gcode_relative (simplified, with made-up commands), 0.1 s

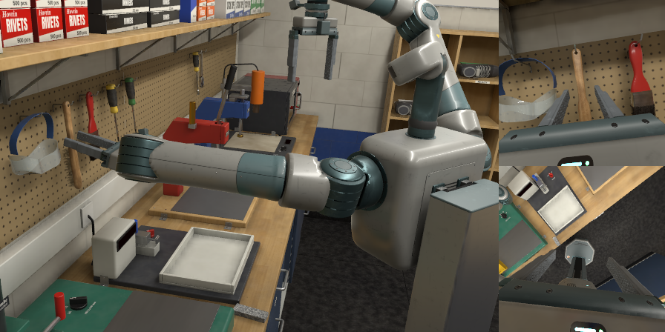R 442 21 1565, 0 0 -100, 0 -100 0, 128. L 779 609 1352, 69 69 22, 71 -71 0, 63. Camera -625 971 1782, 77 -54 -33, -56 -83 6

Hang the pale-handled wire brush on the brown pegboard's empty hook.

T2 G91 G1 X-11.7 Y-12.0 Z-0.2
